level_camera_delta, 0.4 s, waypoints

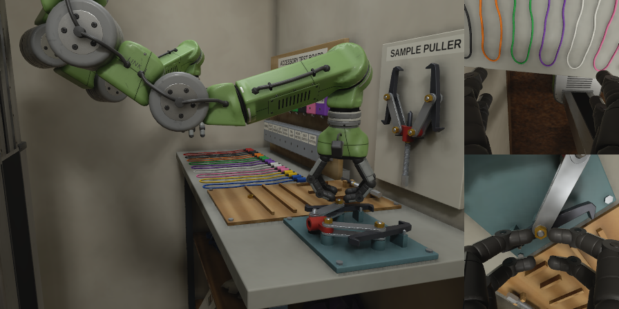R 213 218 676, 2 100 7, -92 -1 38, 15, tips 18 -16 130, 18 15 131, -18 15 130, -18 -15 131. L -137 140 1200, 0 100 0, 31 0 -95, 126, tips 18 74 147, 18 -74 147, -18 -74 147, -18 74 147. Base. Camera 259, 0 18 98, 100 1 0

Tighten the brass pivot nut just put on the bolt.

R499500499500497500493t500504500i500496500m500496500r500504500 L500500500 B500500500
